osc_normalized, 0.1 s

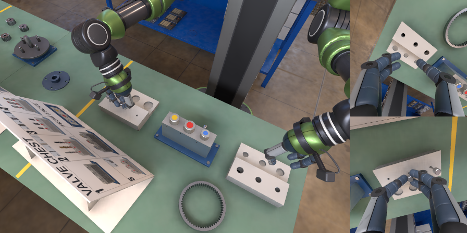R 554 -222 918, -2 -8 -100, -17 -98 8, 3, tips 0 -10 146, 12 10 147, -12 10 147. L 527 265 1002, -1 3 -100, 51 -86 -3, 33, tips 0 25 146, 12 -24 147, -12 -24 147. Base. Camera 832 112 1490, -48 -24 -84, -50 87 4

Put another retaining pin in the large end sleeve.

[-0.002, 0.000, 0.009, 0.000, 0.000, 0.000, 1.00, 0.000, 0.007, 0.001, 0.000, 0.000, 0.000, 0.000, 0.000, 0.000, 0.000, 0.000, 0.000, 0.000, 0.000, 0.000, 0.48, 0.000, 0.000, 0.000, 0.000, 0.000, 0.000, 0.000, 0.000, 0.000, 0.000, 0.000, 0.000]
